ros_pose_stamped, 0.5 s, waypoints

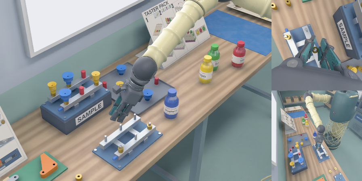R 820 287 932, 38 26 -89, 58 -81 1, 19. Camera 267 1372 1996, 32 -72 -61, -92 -40 0
pose: {position: {x: 0.8196, y: 0.2868, z: 0.9315}, orientation: {x: -0.925, y: -0.297, z: -0.227, w: 0.069}}
gripper: {position: 0.0186}

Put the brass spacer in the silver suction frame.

pose: {position: {x: 0.8196, y: 0.2866, z: 0.9215}, orientation: {x: -0.925, y: -0.297, z: -0.228, w: 0.070}}
gripper: {position: 0.0000}
